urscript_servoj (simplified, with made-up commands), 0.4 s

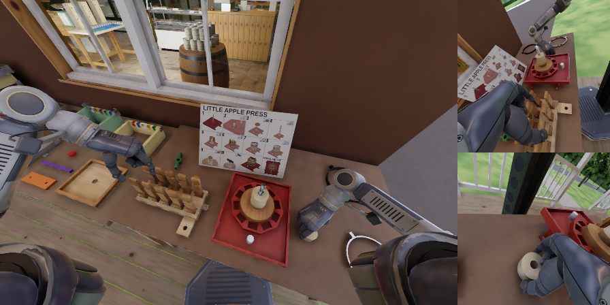R joints 89 67 -110 99 99 -91 -100, 245 -302 23, -16 -7 -98, -44 90 1, 36, tips 15 11 124, 15 81 126, 6 44 74, -10 40 66, -21 39 60. L joints 73 76 -62 101 117 -102 -34, 349 250 275, -24 -6 -97, -26 97 1, 42, tips 15 -8 124, 15 -86 126, 6 -43 74, -10 -40 66, -22 -39 60. Torso joints 563. Base. Camera 110 -2 641, 65 -2 -76, -2 -100 0
right: servoj([1.5492, 1.1657, -1.9237, 1.7245, 1.7203, -1.5927, -1.7379])
right: rq_move(158)
right: set_thumb([0.015, 0.011, 0.124])
right: set_index([0.015, 0.081, 0.126])
right: set_middle([0.006, 0.044, 0.074])
right: set_ring([-0.010, 0.040, 0.066])
right: set_little([-0.021, 0.039, 0.060])
left: servoj([1.2702, 1.3210, -1.0763, 1.7671, 2.0460, -1.7824, -0.5926])
left: rq_move(145)
left: set_thumb([0.015, -0.008, 0.124])
left: set_index([0.015, -0.086, 0.126])
left: set_middle([0.006, -0.043, 0.074])
left: set_ring([-0.010, -0.040, 0.066])
left: set_little([-0.022, -0.039, 0.060])
set_torso([0.563])
set_base([0.000, 0.000, 0.0000])

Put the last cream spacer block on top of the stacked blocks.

right: servoj([1.5497, 1.1650, -1.9245, 1.7242, 1.7191, -1.5921, -1.7382])
right: rq_move(210)
right: set_thumb([0.015, 0.016, 0.124])
right: set_index([0.015, 0.074, 0.126])
right: set_little([-0.021, 0.039, 0.059])
left: rq_move(144)
left: set_middle([0.006, -0.043, 0.073])
left: set_little([-0.021, -0.039, 0.060])
